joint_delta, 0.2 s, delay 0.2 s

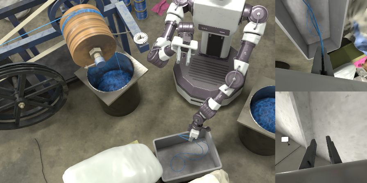R joints 72 8 -41 122 42 -85 -15, 608 -45 1079, 96 22 18, -18 95 -25, 30. L joints 58 1 -92 33 -37 -17 27, 654 30 310, 38 -14 -91, 92 12 37, 2. Torso joints 383. Camera 1319 151 2149, -42 -27 -87, -36 93 -11

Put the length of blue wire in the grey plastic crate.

R502496502497504499493500 L512501466511499514535498 T486
